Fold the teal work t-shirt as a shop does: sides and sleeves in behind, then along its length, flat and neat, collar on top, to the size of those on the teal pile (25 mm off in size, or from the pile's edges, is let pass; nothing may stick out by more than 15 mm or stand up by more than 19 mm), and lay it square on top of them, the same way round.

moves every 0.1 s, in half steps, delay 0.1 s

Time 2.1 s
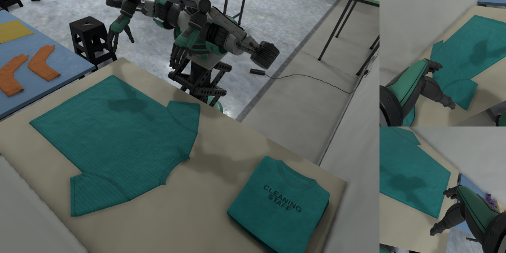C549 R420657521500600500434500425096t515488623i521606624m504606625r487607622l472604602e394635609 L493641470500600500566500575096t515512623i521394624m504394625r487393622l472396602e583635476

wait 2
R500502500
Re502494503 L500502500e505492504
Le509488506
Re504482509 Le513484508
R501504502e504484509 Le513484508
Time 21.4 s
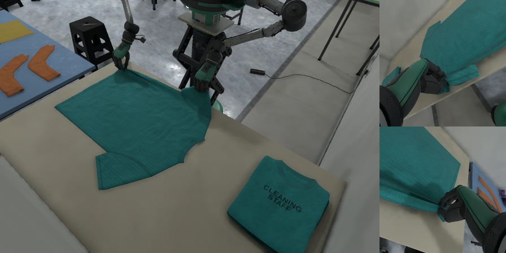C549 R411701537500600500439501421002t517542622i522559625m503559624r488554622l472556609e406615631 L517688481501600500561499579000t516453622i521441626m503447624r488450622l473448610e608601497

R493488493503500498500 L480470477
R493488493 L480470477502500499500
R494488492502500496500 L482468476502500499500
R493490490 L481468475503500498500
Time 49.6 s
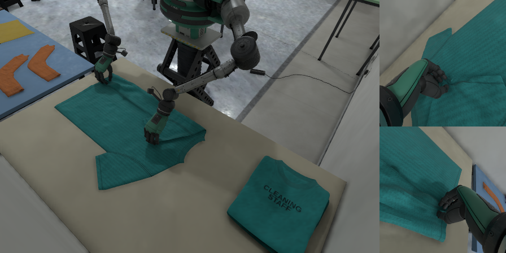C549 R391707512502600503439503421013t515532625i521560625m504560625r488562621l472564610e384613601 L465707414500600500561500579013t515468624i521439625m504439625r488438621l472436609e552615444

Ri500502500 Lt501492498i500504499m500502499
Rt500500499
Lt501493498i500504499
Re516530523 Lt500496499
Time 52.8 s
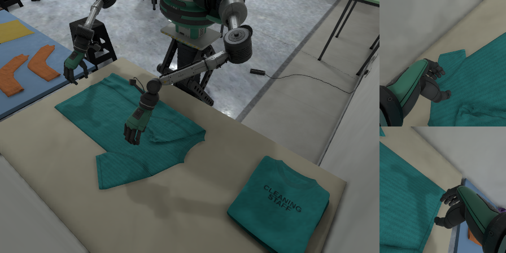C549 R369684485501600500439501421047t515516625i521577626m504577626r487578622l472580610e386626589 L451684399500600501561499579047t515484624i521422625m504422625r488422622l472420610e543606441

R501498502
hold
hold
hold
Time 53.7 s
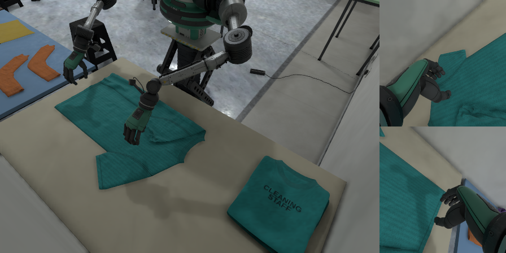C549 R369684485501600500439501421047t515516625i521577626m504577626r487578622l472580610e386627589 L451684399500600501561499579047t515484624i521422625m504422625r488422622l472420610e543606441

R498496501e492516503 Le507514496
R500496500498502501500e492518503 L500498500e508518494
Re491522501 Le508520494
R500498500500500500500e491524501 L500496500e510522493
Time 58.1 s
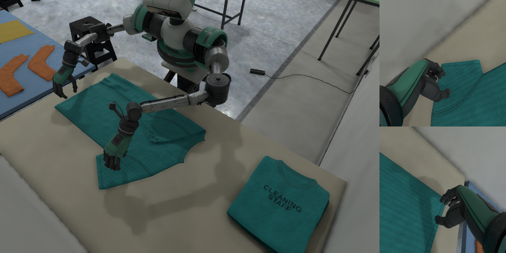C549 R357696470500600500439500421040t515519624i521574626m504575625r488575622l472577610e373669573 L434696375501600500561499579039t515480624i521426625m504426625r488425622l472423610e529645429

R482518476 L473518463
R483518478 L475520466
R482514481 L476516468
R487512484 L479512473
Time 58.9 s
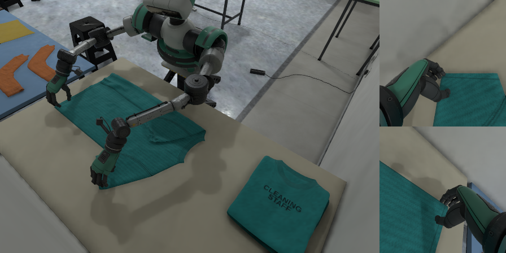C549 R350702462500600500439500421040t515519624i521574626m504575625r488575622l472577610e374672564 L425702362501600500561499579039t515480624i521426625m504426625r488425622l472423610e509650432

hold
hold
hold
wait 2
R501504502 L498504501
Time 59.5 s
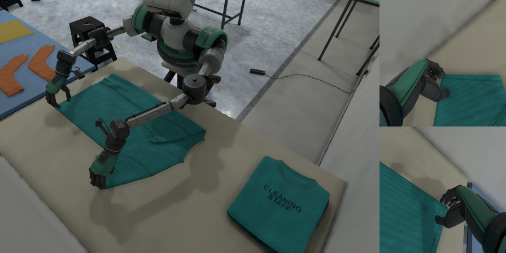C549 R350702461500600500439500421040t515519624i521574626m504575625r488575622l472577610e374672564 L425702362500600500561500579039t515480624i521426625m504426625r488425622l472424610e507650433

R501508502503498501500 L499508503
R500512500 L499510503
R500512500 L498510501
R501510502 L498510501
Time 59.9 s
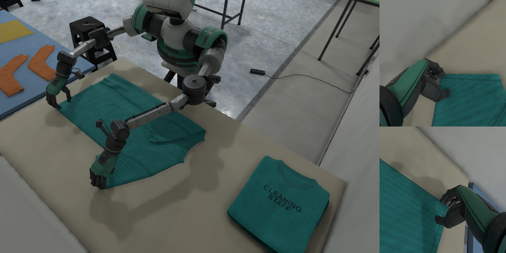C549 R350704461500600501439501420040t515519624i521574626m504575625r488575622l472577610e375672564 L424704362501600500561500579039t515480624i521426625m504426625r488425622l472424610e507651433

R499508503 L498510501
R500508500 L500508500
R500508500 L500508500
R502508499 L501508502
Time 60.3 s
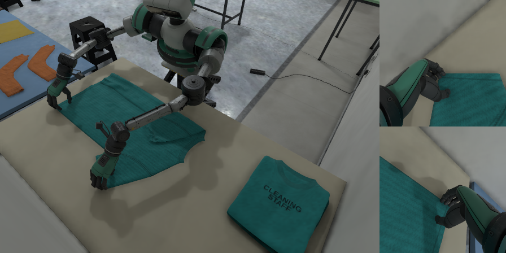C549 R350707462500600501439501421040t515519624i521574626m504575625r488575622l472577610e375673564 L424706362500600500561500579039t515480624i521426625m504426625r488425622l472424610e506652433

R500508500 L501508502
R500508500 L500508500
R501508502 L500508500
R500500500 L500500500
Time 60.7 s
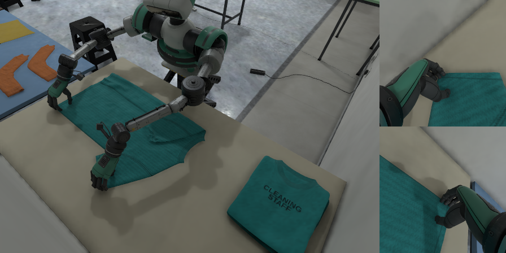C549 R350708461500600501439500421040t515519624i521574626m504574625r488575622l472577610e375673564 L424708362500600500561500579039t515480624i521426625m504426625r488425622l472424610e506653433

hold
Ri500500499
hold
hold
hold
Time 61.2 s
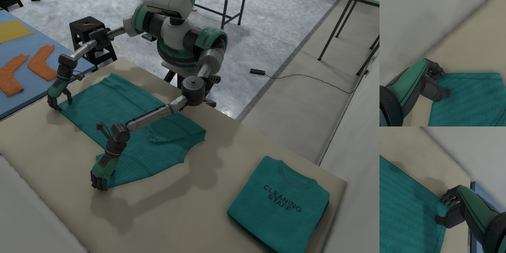C549 R350708461500600501439501421040t515519624i521574625m504574625r488575622l472577610e375673564 L424708362500600500561500579039t515480624i521426625m504426625r488425622l472424610e506653433

Ri500500501
R501502502 L501502502
R501504502 L501504502
L500504500
R500506500m500499500 L500506500
Li500500501
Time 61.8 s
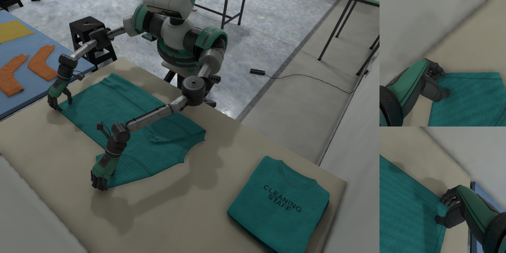C549 R350708462500600501439500421040t515520624i521574626m504574625r488575622l472577610e375673564 L424708362500600500561500579039t515480624i521426625m504426625r488425622l472424610e506653433

R500508500 L500506500t501501501
Ri500500499 L500508500
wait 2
R501508502t500501500m500499500r500499500 L501508502t500499500i500502500m500501500r500501500
R502510503t500502500r500495500l500495500 L502508503m500502500r500502500l500502500
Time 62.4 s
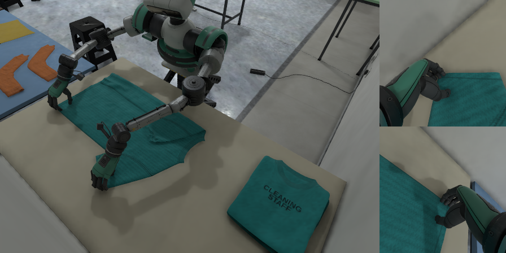C549 R350708462500600501439500421039t515520624i521574625m504574625r488575622l472577610e375673564 L424708362500600499561501579039t515480625i521426626m504426625r488425622l472424610e506653433

R502508503t501509499i500497500m500497499r500494500 L503508505t500498499i500504499m500501500r500501500l500500499
R502508503t502518496i500491499m500495499l500495499 Lt500497499r500505500l500505500
R502508503t503528491i500485497m500492498r500497500 L504508502t501490498i500507499m500502500r500506500l500506500
R502508503t502526491i500485497m500491498r500497500l500497500 L504508502t502480496i500511498m500505499
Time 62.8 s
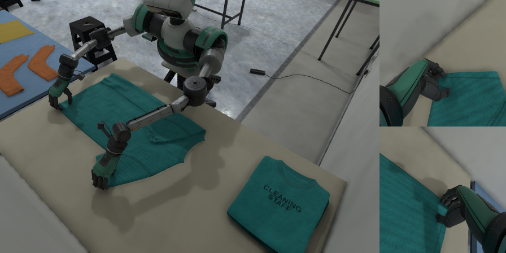C549 R351708462500600501439501421029t515528623i521571625m504571625r488570622l472572609e375673565 L425708363500600499561501579035t515478624i521428625m504427625r488427622l472425609e507653433

R502506503t501515495m500493499r500496500l500496500 L505508504t503471491i500516496m500508498
R502506503t500504499m500495500r500495500l500494500 Lt502475491i500515496m500508498r500503500l500503500
R503506505t500500502i499496500r500495500l501494500 L504504502t501485494m500507499r500505500l500505500
R503508505t499498502m500498501r500495500 L504504502t501493498r500505500l500505500
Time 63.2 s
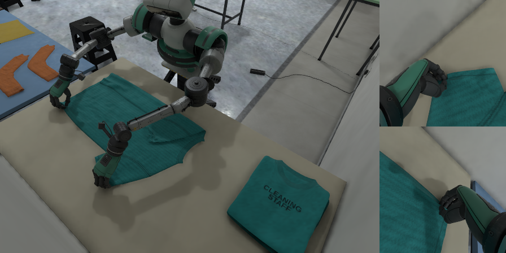C549 R351708463500600500439500420000t517547618i521561623m504562623r488565622l472567609e375674566 L425708364500600499561500579001t517454618i521441623m504435623r488433622l472431609e509653432

R502508503t499497502i500497500r500496500l500497500 L505506504t501497500i499507499m500503500r500505500l500505500
R502508503m500499501r500496500l500497500 Lt500498500m500502500r500504500l500504500
R503510505t500498501i500498500l500497500 L504508502t500499500r500504500l500504500
R503510505t500503500i500496500m500498500 L505510504m500502501r500503500
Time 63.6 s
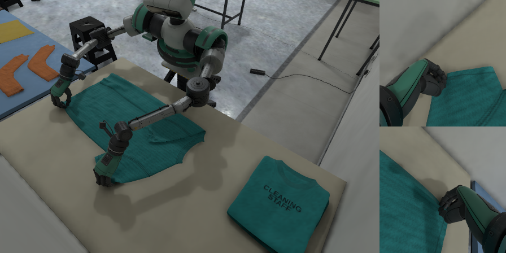C549 R352708463500600500439500421001t516544620i521560623m504560624r488560622l472562609e375673567 L426708364500600499561501579000t516453619i521442624m504439623r488439622l472437609e510653432

R504508507t500504499i500496499 L506508506r500503500l500502500
R504510507t501514494i500491497m500495499r500499500l500499500 L505508504502500499500t502488495i500511496m500504499l500502500
Rt502518491i499487496m500493498r500498500l500498500 L504510502t503484493i500513496m500505498
Rt502518491i499487496 Lr500501500
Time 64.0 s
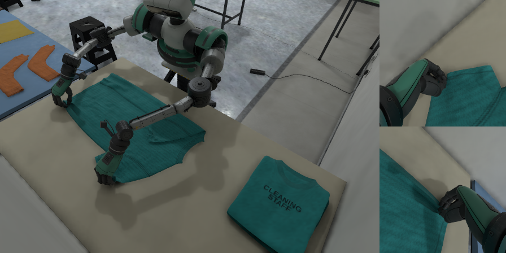C549 R352708464500600500439500421000t516545620i521559624m504558624r488558622l473560609e375673568 L426708365500600500561501579000t516453619i521443623m504441624r488443622l472440609e512653431

R499508503t502518491i499486495r500498500l500498500 L501508502t503487494i499512496m500504499r500502500l501502500
R499510503t503520491i500485495m501495498r500498500l500498500 Lt503487493i498513495m500505498r500503500l501502500
Rt503520490m501494498r500498500l500498500 Lt503487493l500503500
Rl500498500 Lt504486493i499514494m501505498r500502500
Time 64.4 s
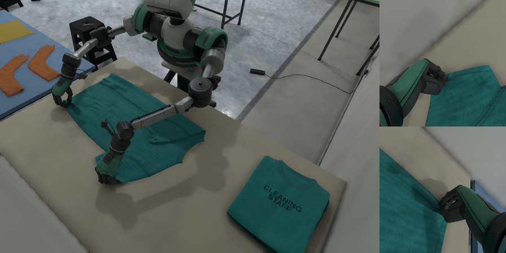C549 R353708465500600500439500420000t516545621i521559624m504556624r488556622l472558609e375673568 L427708366499600500561501579000t515449618i521445624m504443623r488445622l473443609e513653431

R500510500t502521489i499484494m500493497r500498500l500498500 L502508499
Lm501505498
L500510500t504486493i499515494m500506498r500501500l500501500
Ri498484494r500499500
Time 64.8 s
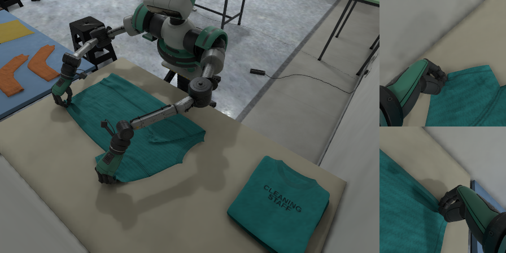C549 R352708465500600500439500421000t516546621i522558625m504555624r488553622l472555609e375673568 L427708366500600500561500579000t514448618i522445624m504443624r488447622l472445609e513653431

hold
Rl500499500 Lt504485492m501505498r500501500l500501500
Rm501493497 Lm501505498
Li497514494
R498508501 L500508500
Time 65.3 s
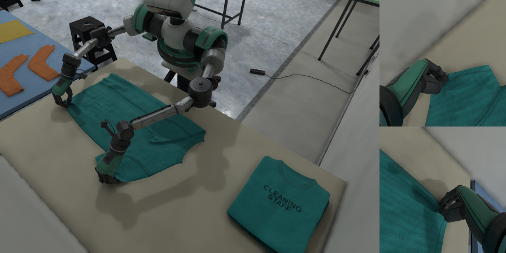C549 R353708465500600500439500420000t516545621i520559625m504555624r488553622l472554609e375673568 L427708366499600500561501579000t515448619i523447624m504445624r488448622l472446609e513653431

Rt503522489i500483493m500493497 L500504500m500506498r500501500
R498504501 L500500500
R499502503 L501496502t504484492l501501500
R499500503 L501492502
R499496503r500499500 L501488502i497515494r500501500
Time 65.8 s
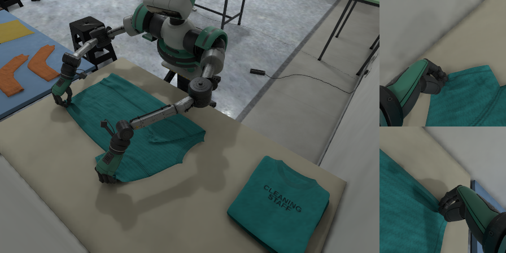C549 R353708465500600501439500421000t516546621i521559625m504555624r488553622l472554609e375673568 L427708366500600500561500579000t514449619i523447624m504446624r488449622l472446609e513653431

R501492502 L501484502t504483491m501506497l500501500
R501490502 L501484502
R500492500 L501484502i496515493m501507497r500501500l500501500
R498492501 L501486502
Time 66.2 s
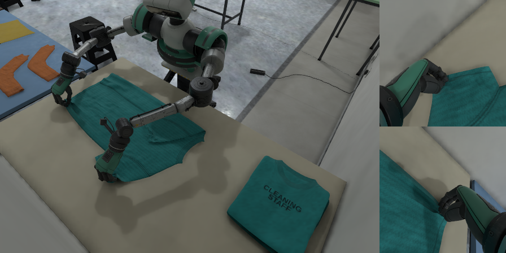C549 R353707465500600501439501421000t516546621i521559625m504555624r488552622l472554609e374673568 L427705366500600500561500579000t514448619i524448625m504446624r488450622l473447609e514651431

R500492500 L501486502
R501492502500502500500 L501490502t506483490i501516492
Li502517492
Lr500499500l500499500
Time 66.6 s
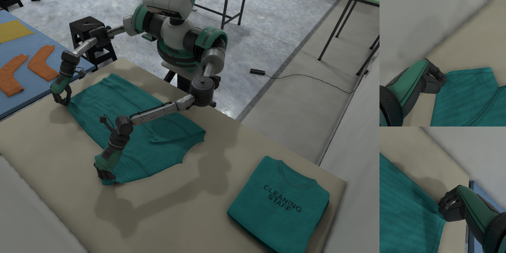C549 R353705465500600501439501421000t516546621i521559625m504555624r488552622l472554609e374672568 L427702366500600500561500579000t513448620i520447625m504446624r488450622l473448609e514650430

L500500500i495509496
Lt502489494i495504498
Lt501494497i497502500m500504498
R500498500 Lt501504501i499497502m500498500r499494501l499494501
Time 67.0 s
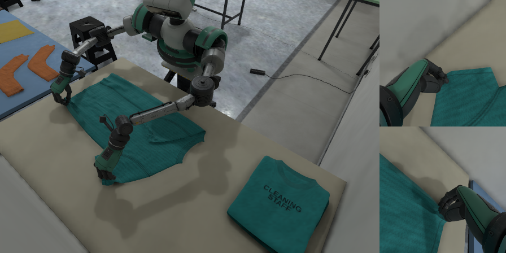C549 R353705465500600501439501421000t516546621i521559625m504555624r488552622l472554609e374672568 L427702366500600500561500579000t515443617i522453623m504446624r488449622l473447609e514650430

L500498500t500525505i502483504m500486501r499483501l498483501
Lt498542506i501471504m500480502r500473500l499476500
L499500498498500501500t498540506i501470504m500482502
L499500498t500528502i500481501m500486500l501489499
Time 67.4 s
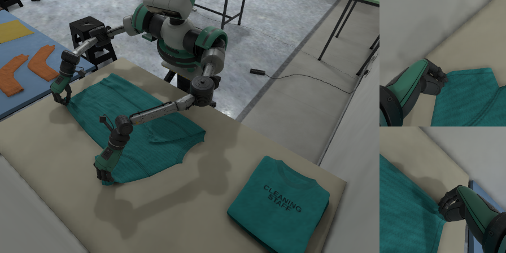C549 R353705465500600501439501421000t516546621i521559625m504555624r488552622l472554609e374672568 L427702366500600500561500579006t513459620i523441626m504435625r487434623l471432611e514650430

L499500498t501511500i499492499m500492499r500494499l501493499
L496498498i499497499
Lt501501501i499498499
L499498498498500501500
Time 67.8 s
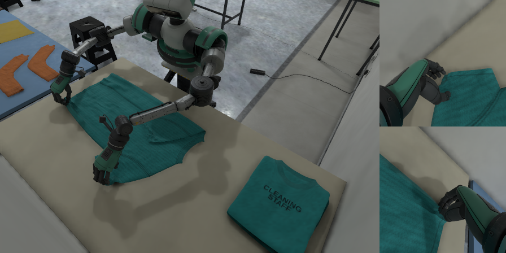C549 R353705465500600501439501421000t516546621i521559625m504555624r488552622l472554609e374672568 L427702366500600499561501579051t513487623i523420627m504421625r487420621l472419609e513650431

L498498497i499500499
L498498497t501500501
L499498498498500501500t501500501
L497498499
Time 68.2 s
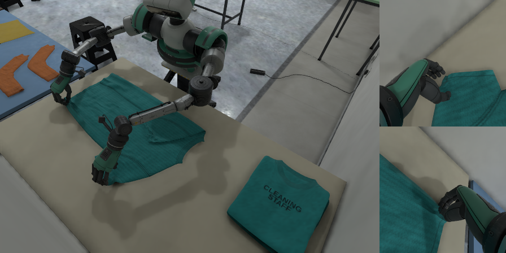C549 R353705465500600501439501421000t516546621i521559625m504555624r488552622l472554609e374672568 L426701365499600499561501579051t514486624i522420626m504420625r487419621l472418609e513650431

R501500502 L499498498
L498498497
L496498498498500501500
hold
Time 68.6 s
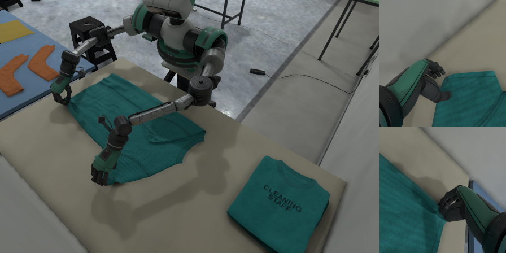C549 R353705465500600501439501421000t516546621i521559625m504555624r488552622l472554609e374672568 L426701364499600498561502579051t515486624i521420626m504420625r487419621l472418609e512650431

hold
hold
L499498498
hold
hold
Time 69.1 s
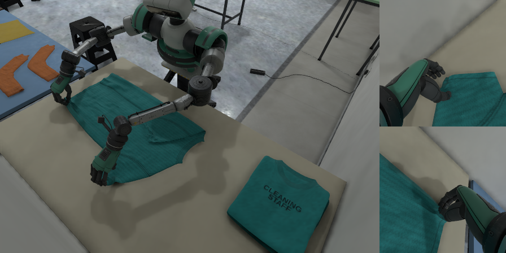C549 R353705465500600501439501421000t516546621i521559625m504555624r488552622l472554609e374672568 L425701364498600497561503579051t515486625i521420626m504420625r487419621l472418609e512650431

hold
L501500502
L500502507
L499504510499500503500
L498504511
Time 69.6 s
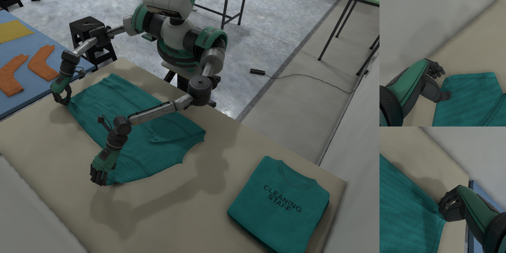C549 R353705465500600501439501421000t516546621i521559625m504555624r488552622l472554609e374672568 L425701365498600497561503579051t515486625i521420626m504420625r487419621l472418609e512651431

L499504510500500500500
L499504513
L499504513
L499502510
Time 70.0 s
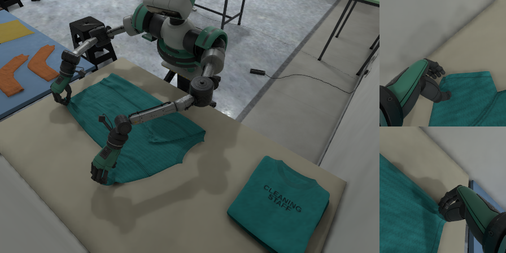C549 R353705465500600501439501421000t516546621i521559625m504555624r488552622l472554609e374672568 L424702367498600497561504579051t515486625i521420626m504420625r487419621l472418609e514651431

L499502510
L498504511
L498506511
L498506508
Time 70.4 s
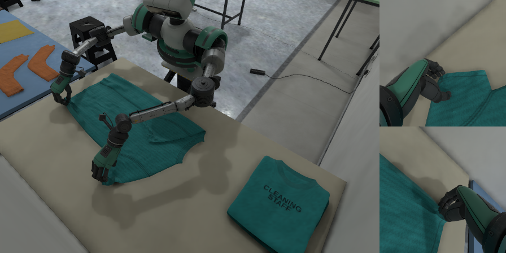C549 R353705465500600501439501421000t516546621i521559625m504555624r488552622l472554609e374672568 L424703369498600497561504579051t515486625i521420626m504420625r487419621l472418609e515651430

L500506507
L501508504
L501510502
L500510500
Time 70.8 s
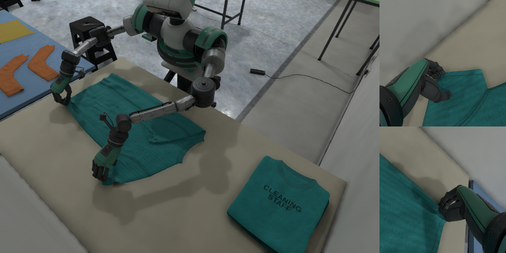C549 R353705465500600501439501421000t516546621i521559625m504555624r488552622l472554609e374672568 L424705371498600497561504579051t515486624i521420626m504420625r487419621l472418609e516652430

L500508500
L500508500
L500508500
L500508500
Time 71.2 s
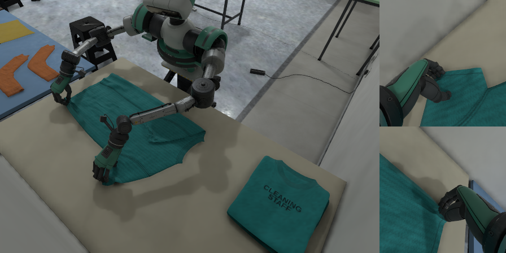C549 R353705465500600501439501421000t516546621i521559625m504555624r488552622l472554609e374672568 L424707371498600497561504579051t515486625i521420626m504420625r487419621l472418609e515653430

L500508500
L500500500
hold
L500500500t501500500
